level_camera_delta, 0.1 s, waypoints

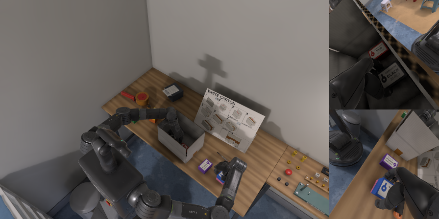R 309 1406 581, 17 97 -19, -65 26 71, 66, tips 15 6 125, 21 87 126, 4 87 125, -13 87 122, -27 85 110. L 14 1436 881, -22 96 14, -66 -26 70, 52, tips 16 -12 124, 20 -80 125, 4 -79 125, -12 -74 122, -28 -75 109. Base. Camera 2273, -3 78 62, 100 3 0

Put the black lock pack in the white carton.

R500500500500500500490t500505500i500495500m500493500r500493500l499501499 L500500500499500501504t500502500i500497500m500497500r500497500l500497500 B500500500
